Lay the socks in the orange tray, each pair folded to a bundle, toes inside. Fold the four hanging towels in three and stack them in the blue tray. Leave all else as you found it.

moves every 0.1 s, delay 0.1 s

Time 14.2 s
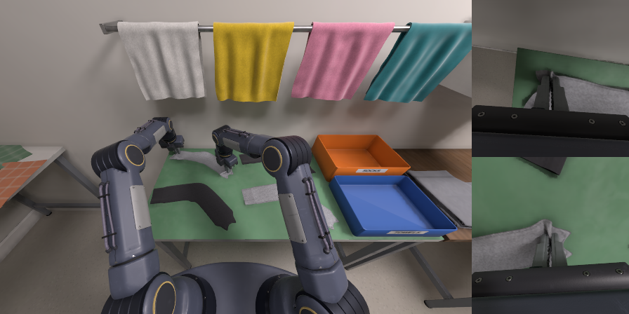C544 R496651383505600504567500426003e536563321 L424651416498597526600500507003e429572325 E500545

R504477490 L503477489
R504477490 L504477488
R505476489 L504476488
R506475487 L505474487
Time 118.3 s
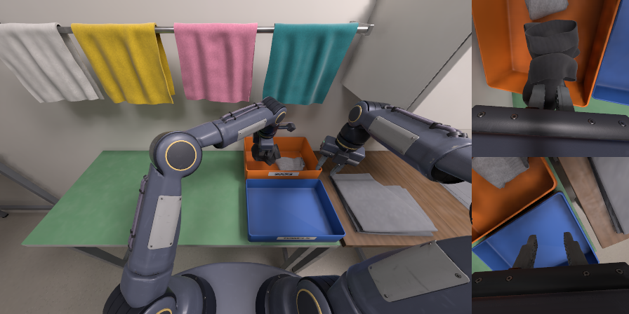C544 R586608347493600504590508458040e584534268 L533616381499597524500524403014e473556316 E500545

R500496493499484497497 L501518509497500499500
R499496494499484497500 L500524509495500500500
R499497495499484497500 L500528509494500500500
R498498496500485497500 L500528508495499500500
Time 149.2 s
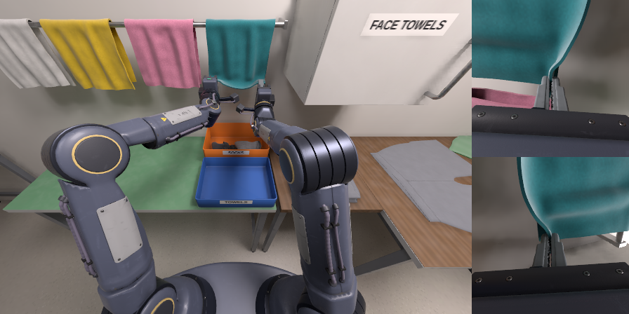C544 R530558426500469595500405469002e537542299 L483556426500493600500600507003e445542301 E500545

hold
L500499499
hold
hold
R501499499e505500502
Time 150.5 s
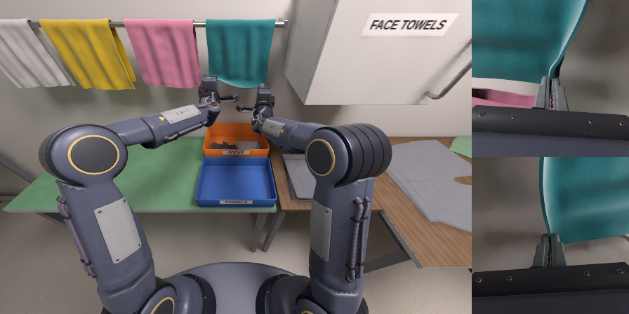C544 R532563428505483598501402483002e550542301 L483555426500493600500600507003e444542301 E500545

R498492497494498500500e527500501
R497488495494497500500e526500499
R497486494495497499500e523500498
R497485494497497499500e518500498
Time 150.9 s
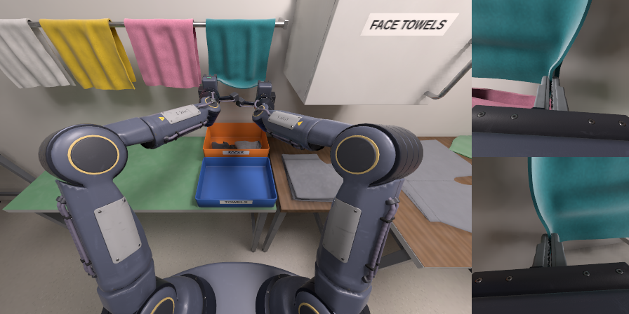C544 R531560427503491600501400491002e561541301 L483555426500493600500600507003e444542301 E500545

R498488495e513501499
R499492496e507501500
R499496498500499500500
hold
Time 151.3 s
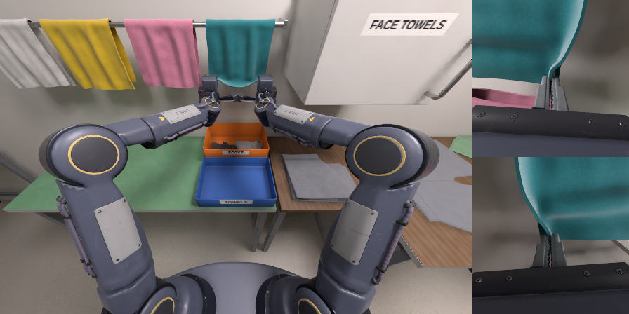C544 R531556426500493600500400493002e567541300 L483556426500493600500600507003e444542301 E500545

hold
hold
R499498486496500500500 L499498486496500500500
R498497473492500500500 L497497473492500500500
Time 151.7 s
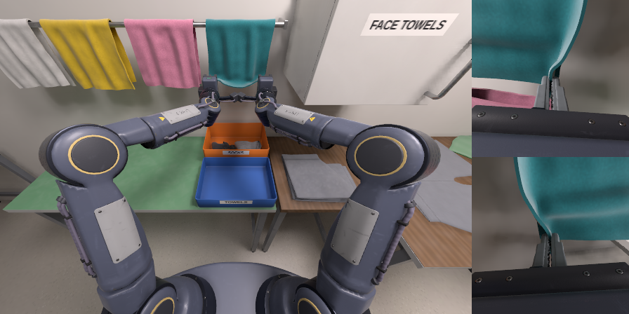C544 R531556426500493600500400493002e567541300 L483556425500493600500600507003e444542301 E500545

R497494464490500500500 L496494465490500500500
R498495467490500500500 L495495467490500500500
R498495470490500500500 L497494470490500500500
R498494470490500500500 L497493470490500500500
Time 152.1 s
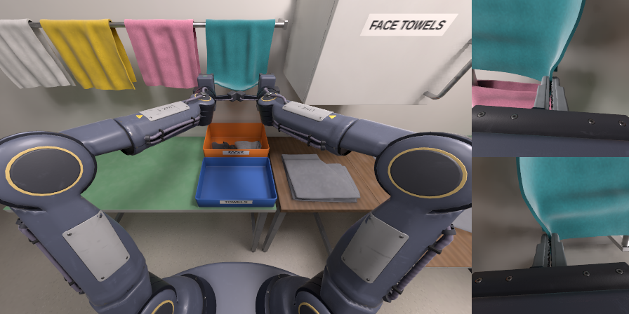C544 R530554412499507600500400507002e569536289 L481554412500507600500600493003e441537289 E500545

R498492470490500500500 L498492470490500500500
R499490470490500500500 L498491470490500500500
R500490470490501500500 L498490471490500500500
R500490471490501500500 L499490471490500500500
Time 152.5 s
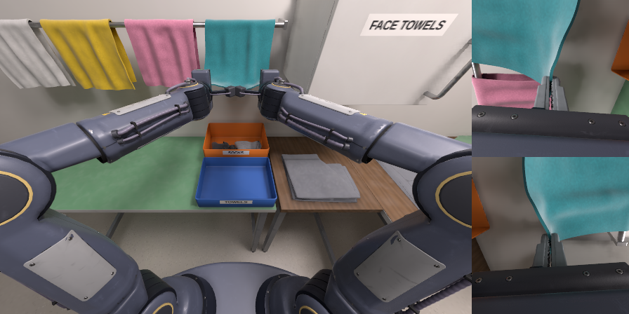C544 R529551400500520598500402520002e573533279 L480551400500521598500598479003e437534279 E500545

R499489472491500500500 L500488472491500500500
R499487473493500500500 L500486473493500500500
R500483474495500500500 L500483474495500500500
R500481475495500500500 L500482475495500500500
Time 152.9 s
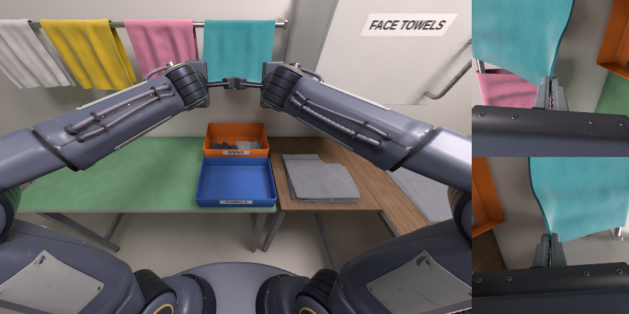C544 R529546389500531595500405531002e576533272 L480546389500531595500595469003e434533271 E500545

R500479476495500500500 L500480476495500500500
R500479476495500500500 L500478476495500500500
R500478476495500500500 L500478476495499500500
R500478476495500500500 L500478476495500500500
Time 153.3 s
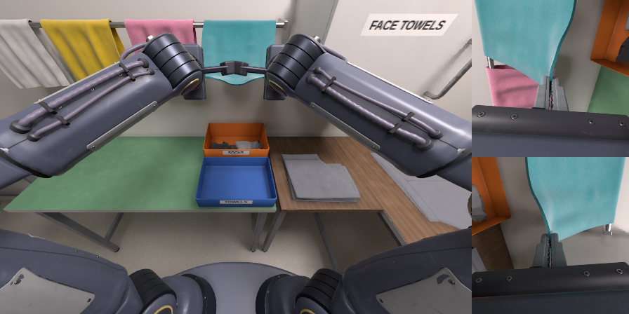C544 R529537379500538593500407538002e579533268 L480537379500538593500593462003e432533267 E500545

R500478476495500500500 L500478476495500500500
R500479475495500500500 L499479476496500500500
R500481475 L500481476497500500500
R500482475498500500500 L500481475497500500500
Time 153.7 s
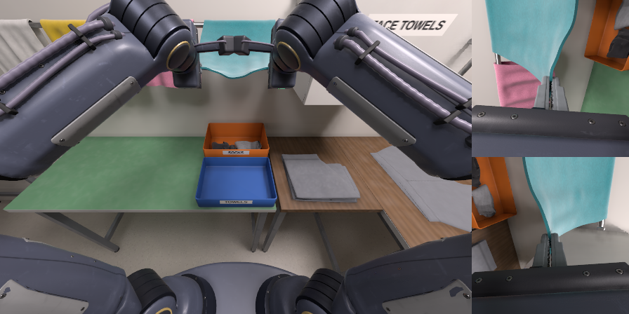C544 R529529370500544590500410544002e580533265 L480529370500544590500590456003e431533264 E500545

R499482475498500500500 L500481474
R500481475497500500500 L500481474498500500500
R500482475 L499483476498499500500
R500482475498500500500 L500483475498500500500
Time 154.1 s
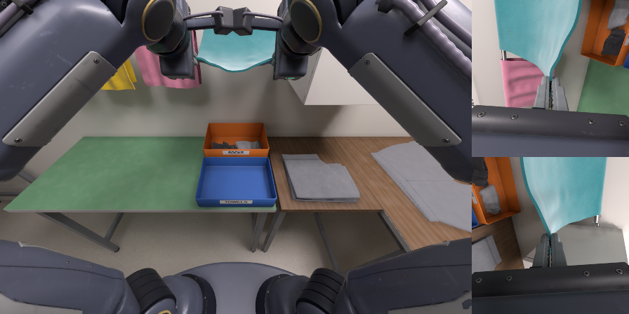C544 R529521360499547588500412547002e581533264 L480521360500547588500588453003e430533262 E500545

R500483475498501500500 L500483475498500501500
R500484475498501500500 L500482475498500500500
R500484476498500500500 L500484476498500500500
R500485477498500500500 L500485477498500500500
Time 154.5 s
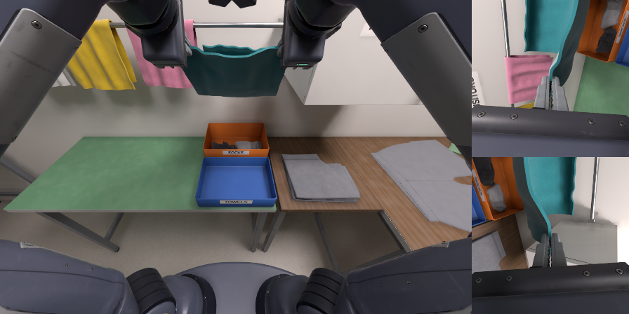C544 R529515350500549587500413549002e581533263 L480514350500549587500587451003e430533262 E500545

R500490485 L500490485
R500496493 L500496494
hold
hold
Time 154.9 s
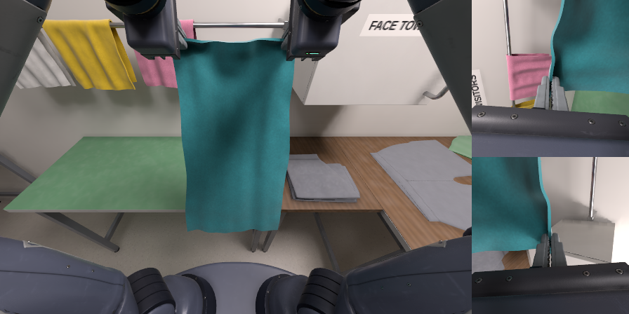C544 R529511345500550587500413550002e580532263 L480511345500550586500586450003e431533262 E500545

hold
hold
hold
hold
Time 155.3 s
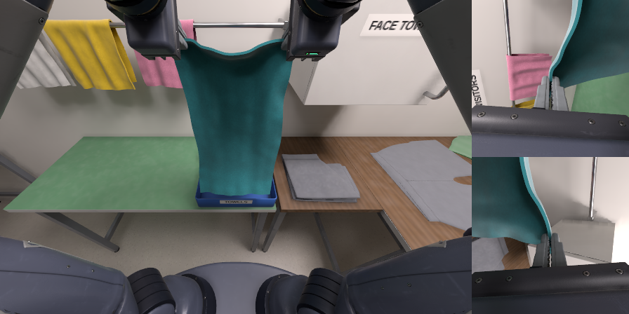C544 R529511345500550587500413550002e580532263 L480511345500550586500586450003e431533262 E500545

L501500499
hold
hold
hold
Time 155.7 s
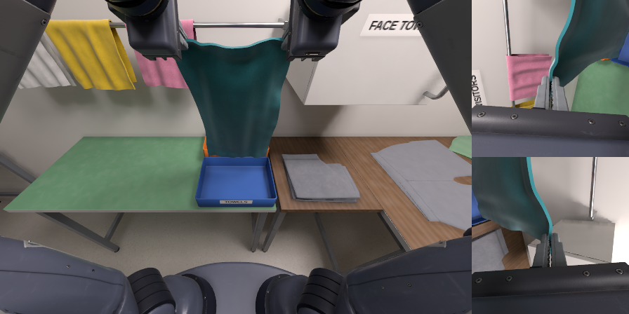C544 R529511345500550587500413550002e580532263 L480511345500550586500586450003e431533262 E500545

hold
hold
hold
hold
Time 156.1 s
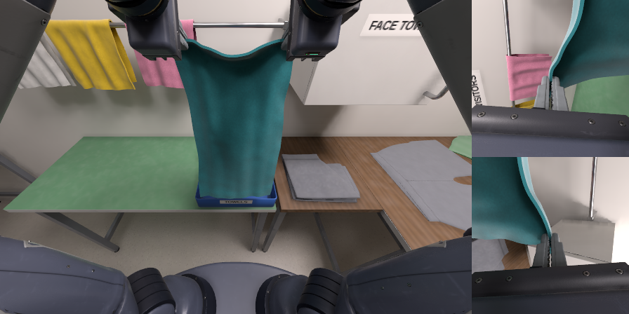C544 R529511345500550587500413550002e580532263 L481511345500550586500586450003e431533262 E500545

hold
hold
hold
hold
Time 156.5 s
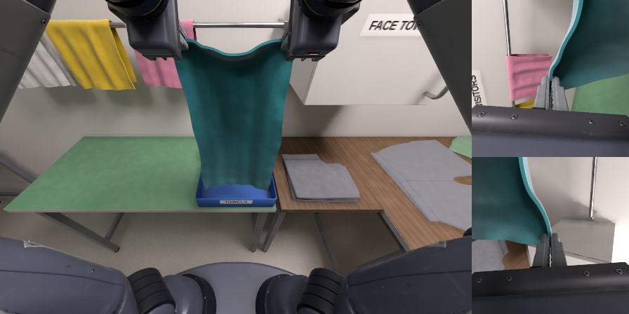C544 R529511345500550587500413550002e580532263 L480511345500550586500586450003e431533262 E500545

hold
hold
hold
hold
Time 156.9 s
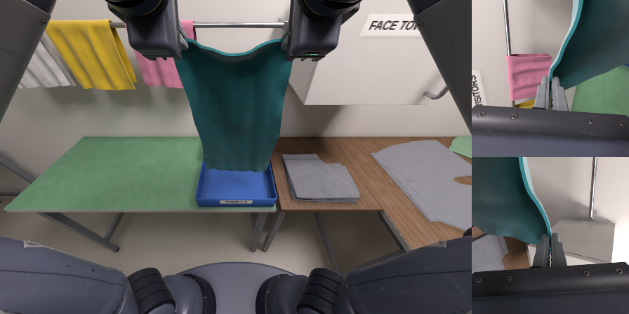C544 R529511345500550587500413550002e580532263 L480511345500550586500586450003e431533262 E500545

hold
hold
hold
hold
